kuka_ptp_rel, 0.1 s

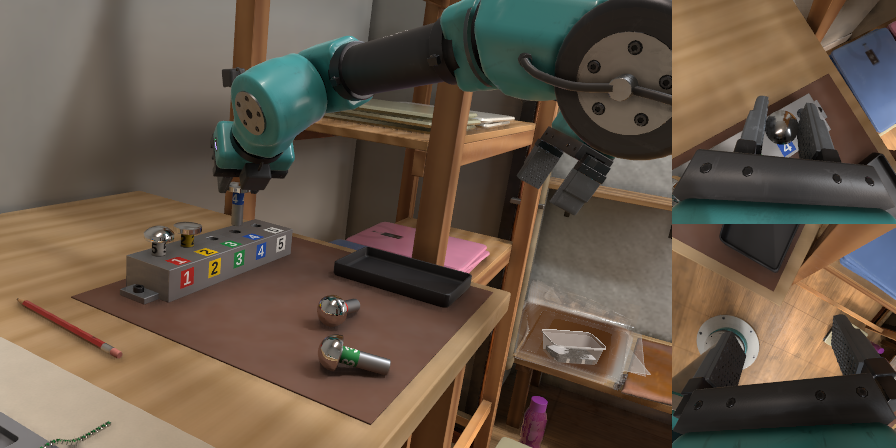R joints -7 17 130 -48 19 -169, 547 -237 153, 37 13 -92, 58 -81 11, 94. L joints -19 72 38 4 30 149, 931 -59 117, 60 -49 -63, -63 -77 -1, 34. Camera 457 582 281, 43 -87 -26, -88 -47 11

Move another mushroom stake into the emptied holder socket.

L: PTP_REL {A1 0.13, A2 0.41, A3 -0.42, A4 0.16, A5 0.05, A6 -0.25}
L: GRIP(31.9)
